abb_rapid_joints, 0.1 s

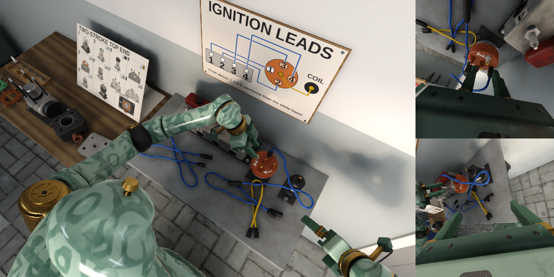R joints 6 69 23 125 -112 94 12, 433 -337 210, 42 48 -77, -4 -84 -55, 110. L joints 77 7 -54 75 -141 97 136, 591 -56 161, 14 -53 -83, 94 34 -6, 34. Torso joints 270. Base. Camera 160 -168 948, 41 29 -86, 56 -83 -1
T_ROB_R: MoveAbsJ [5.9,69.5,22.8,125.4,-112.5,93.9,12.3], vmax, fine, tool0;
T_ROB_R: g_MoveTo 110.0;
T_ROB_L: MoveAbsJ [77.0,7.3,-53.9,74.8,-140.9,97.2,135.8], vmax, fine, tool0;
T_ROB_L: g_MoveTo 34.3;
Set_torso [270.0];
Set_base [0.0,0.0,0.0];

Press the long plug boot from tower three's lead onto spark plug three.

T_ROB_L: MoveAbsJ [83.0,6.8,-61.7,73.0,-138.4,110.2,133.7], vmax, fine, tool0;
